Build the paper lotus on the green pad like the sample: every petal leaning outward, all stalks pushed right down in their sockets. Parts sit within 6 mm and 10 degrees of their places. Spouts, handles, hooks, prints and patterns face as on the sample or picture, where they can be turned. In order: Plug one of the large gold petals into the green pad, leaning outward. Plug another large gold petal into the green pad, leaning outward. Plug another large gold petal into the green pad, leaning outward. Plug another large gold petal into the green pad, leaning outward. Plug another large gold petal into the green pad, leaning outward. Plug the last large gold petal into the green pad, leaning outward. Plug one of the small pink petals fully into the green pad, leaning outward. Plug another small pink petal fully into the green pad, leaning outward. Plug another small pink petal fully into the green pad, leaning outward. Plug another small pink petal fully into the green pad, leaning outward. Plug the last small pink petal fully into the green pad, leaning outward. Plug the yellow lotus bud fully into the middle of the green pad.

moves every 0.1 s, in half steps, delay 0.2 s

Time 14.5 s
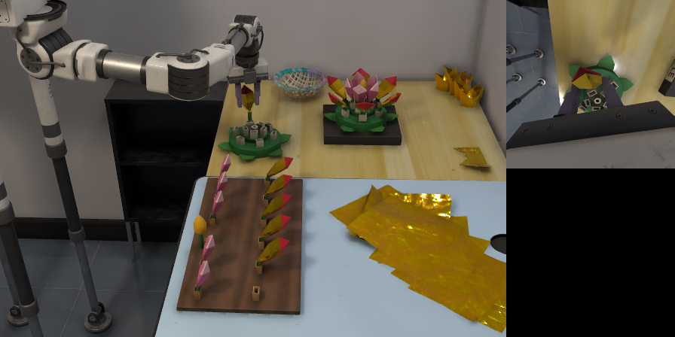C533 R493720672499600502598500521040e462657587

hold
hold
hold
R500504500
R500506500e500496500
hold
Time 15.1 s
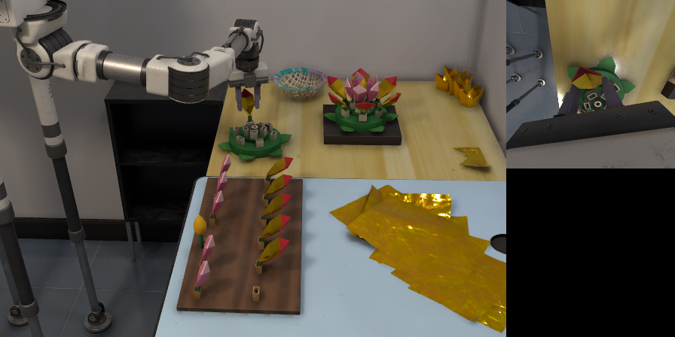C533 R493723673499600503598500522040e462659587

hold
hold
R501510497
R501516497
R500518500
R500514500
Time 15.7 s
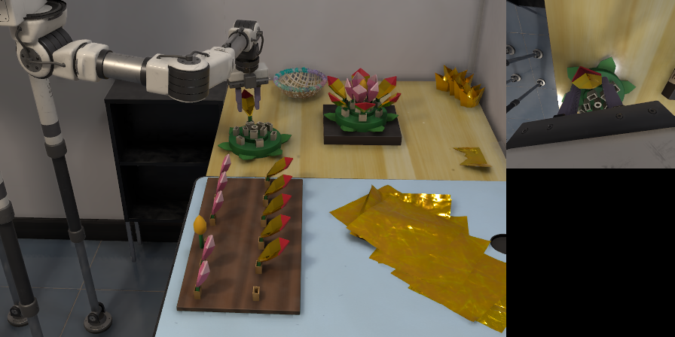C533 R493724673499600503598500522040e462659587

R500510500
hold
hold
hold
R500504500
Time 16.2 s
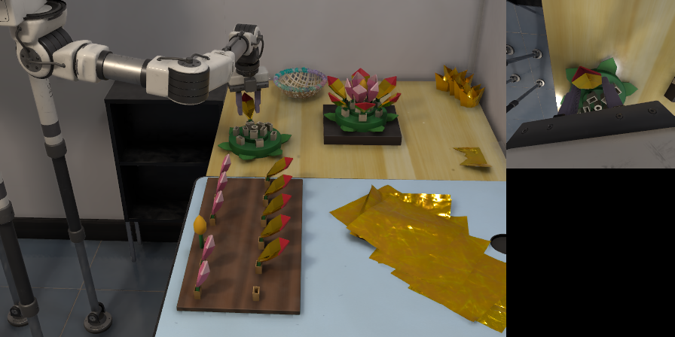C533 R493726672499600503598500522040e462660587

R500506500
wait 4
R500504500
R500506500
hold
hold
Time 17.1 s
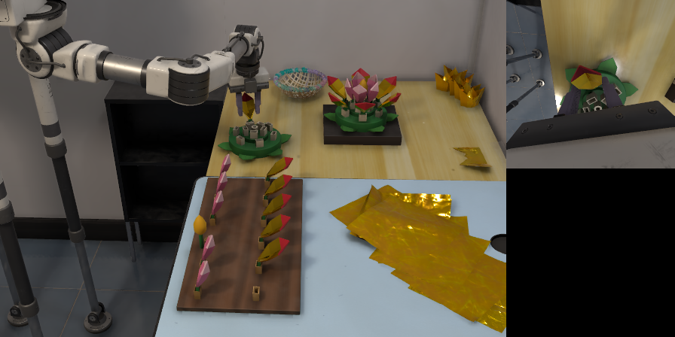C533 R493727672499600503598500521040e462661587

hold
hold
R499502498500500500535
hold
hold
hold
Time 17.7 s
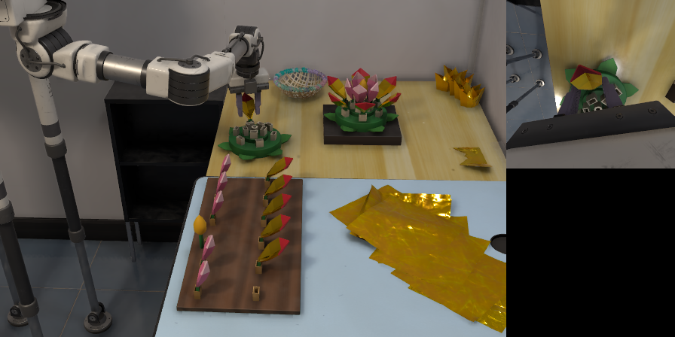C533 R493727672499600503598500521040e462661587

hold
hold
R501498502500498500500
R500492500498494501500
R498486501497486499500
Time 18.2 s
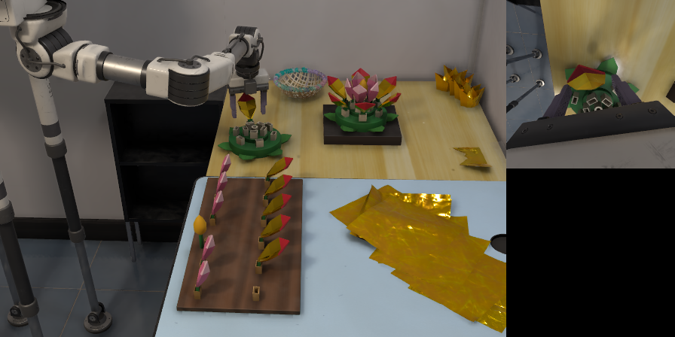C533 R493727672499600503598500521075e462661587

R498482501496468497500
R497482504496452497500e505478509
R499488507497432499500e504480507
R499496510500416500500e504490511
R497500511500406500500e503496510
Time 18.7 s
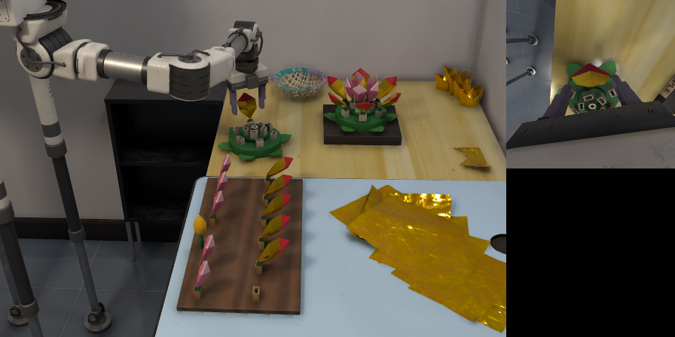C533 R493724673500600500589500545075e462658588

R496500514500402500500e503494510
R496502514500402500500e504494511
R497500511500406500500
R498500508500418500500
R499498507500434500500
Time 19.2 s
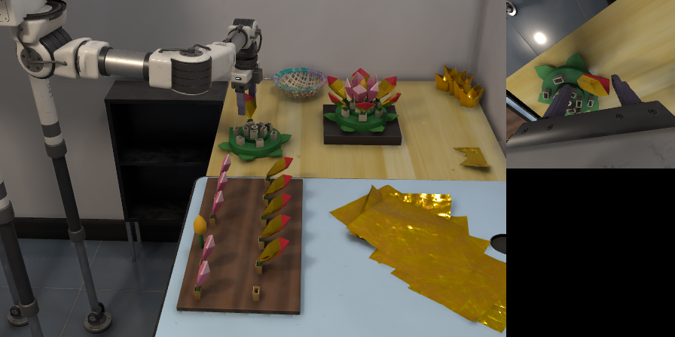C533 R492724676500600500528500596075e463656591

R499500507500452500500
R500500504500466500500e501492502
R499500503500478500500
R500500500500488500500
hold
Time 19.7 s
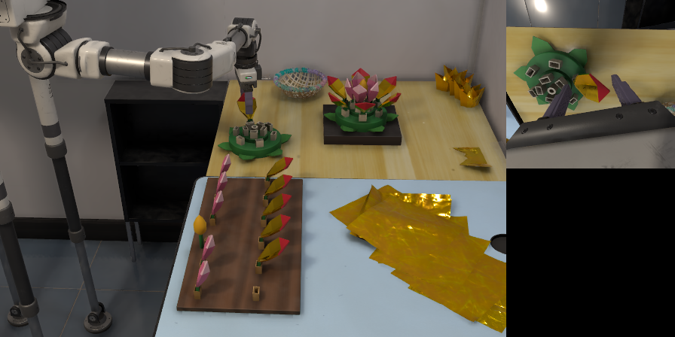C533 R492724677500600500482500598075e464656592

R500502500500498500500
R500500500
hold
hold
R502500499500502500474
R502502499
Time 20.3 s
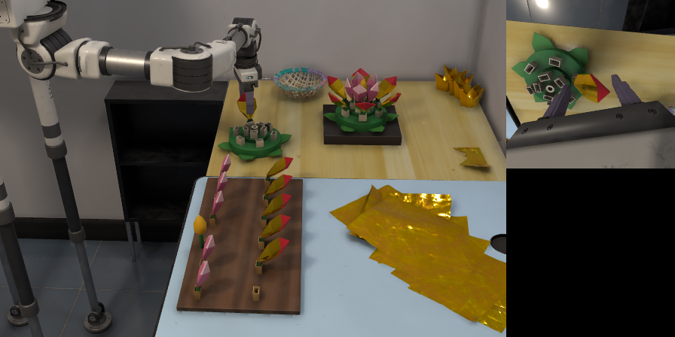C533 R492724677500600500478500598075e464655592

R502506499500502500500
R500512500
R500518500
R500522500
R500524500
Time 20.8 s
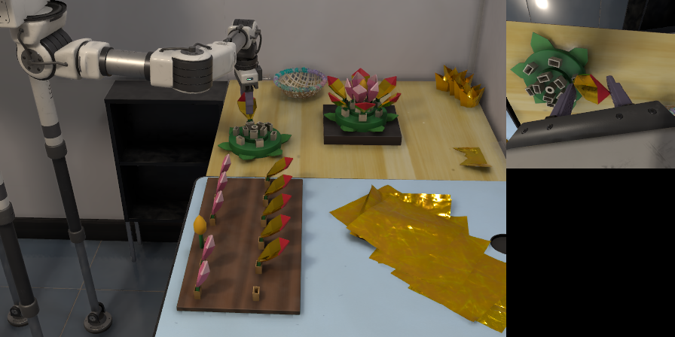C533 R492725677500600500479500598050e464656592

R501530497
R501534497
R500534496
hold
R500530496501500502517
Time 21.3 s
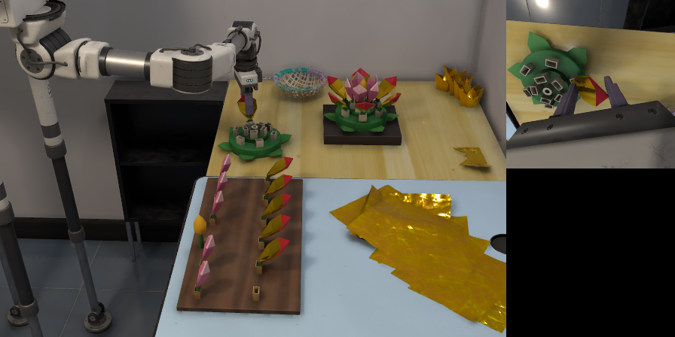C533 R492727678501600499479501598049e464657593

R499520494
R499508494
R499492494
R501478497
R500472500e499484494
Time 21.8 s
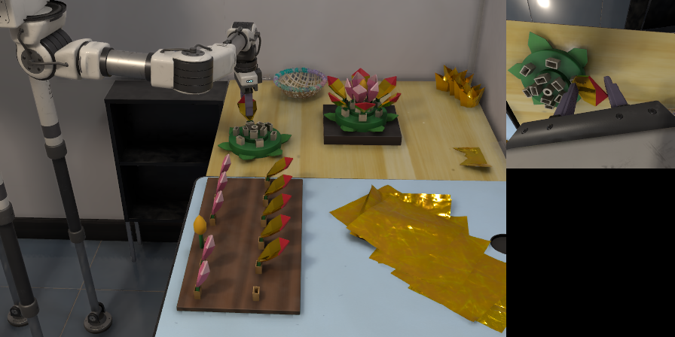C533 R492727677500600498479502598051e464657593

R500480500e499482494
R500492500
hold
hold
hold
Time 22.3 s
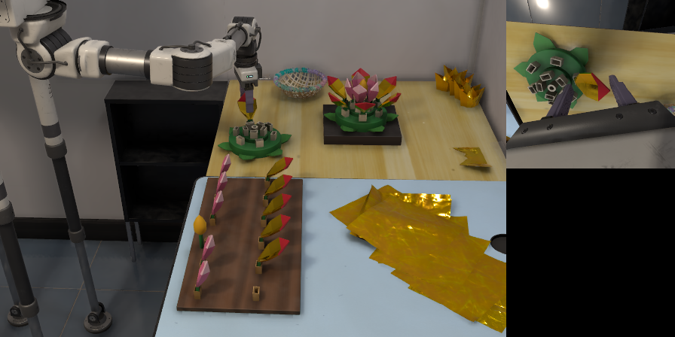C533 R492723677500600500479500598066e464655592

R500490500
R500476500
R500452500
R500432500
R501408490e496450489
R500398472500502500500
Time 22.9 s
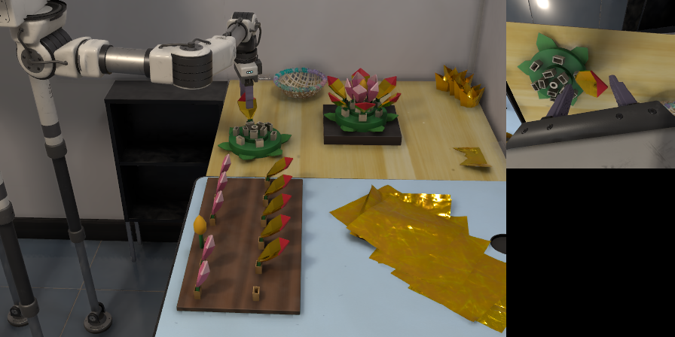C533 R492718677500600500479500598066e464653592

R504418434501504502500
R507452395501506502500e466482411
R513482371499508503500e457492398
R511494368499508503500e450498399
R509502369499508503500e443500403
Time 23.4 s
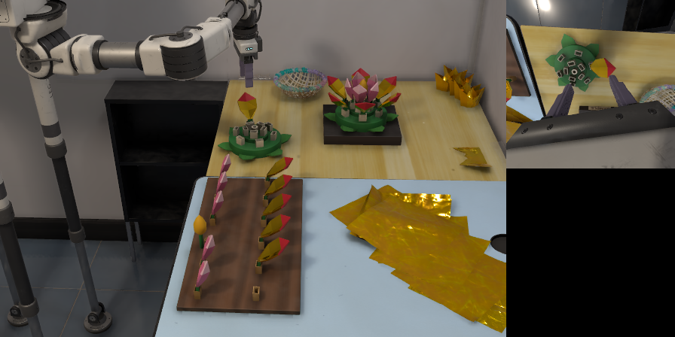C533 R493699665500600500481500598066e460644581

R510502366498508501500e439502408
R511502365498508501500e437502416
R512498367499508503500e436504423
R511502368499510503500e437502432
R511500368498510501500e434506436
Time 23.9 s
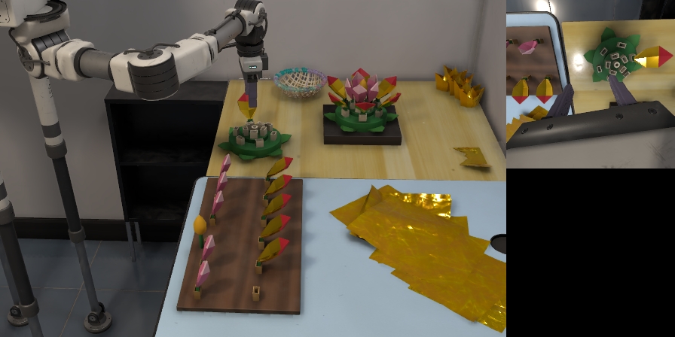C533 R496698632499600500488500599066e446643558

R510500366498508501500e436504444
R509500369499508503500e438502450
R509504369501508502500e441504457
R511504368500508500500e448502465
R511506368498508501500e454502471
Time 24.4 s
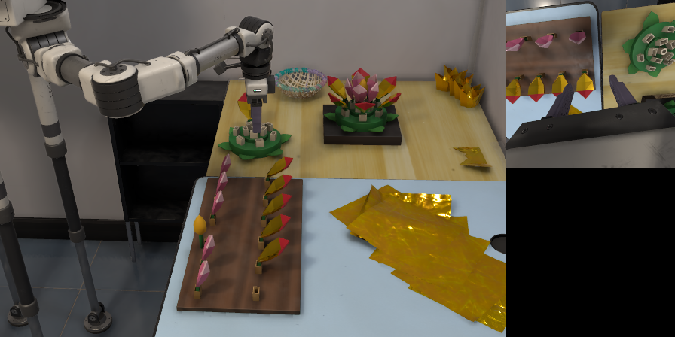C533 R498698599497600500495500600066e430644543

R511508368498508501500e462502478
R509512369499508503500e463508479
R509516369498508501500e473508485
R509522373498508501500e481508490
R509530378498508501500e487514493
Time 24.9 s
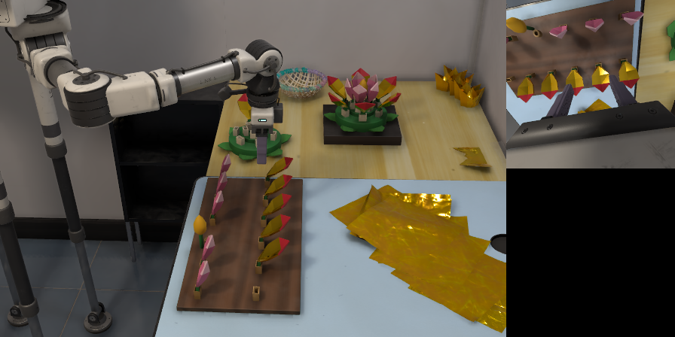C533 R501700567496600501503500600066e419646535

R508534397e498518497
R506538421500504500500e502518499
R505540451
R503536473
R500524488
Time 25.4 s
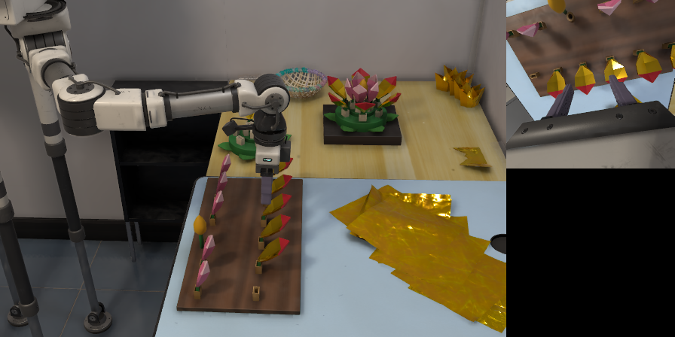C533 R503707539495600501508500600066e416649534

R500516496
hold
R501504502
hold
R500500500
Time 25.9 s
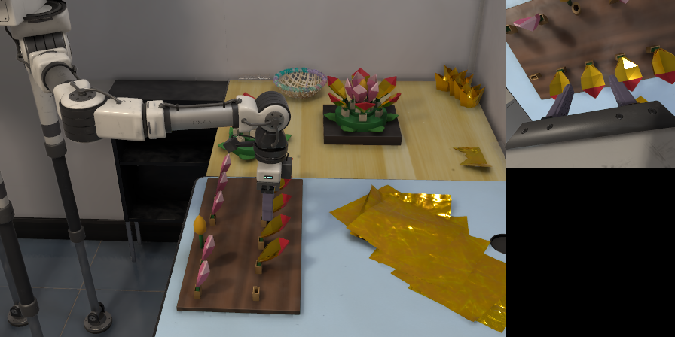C533 R503713535495600501508500600066e416652534

hold
R500502500
R498510501499502503500
R497524499
R499538498
R499548498
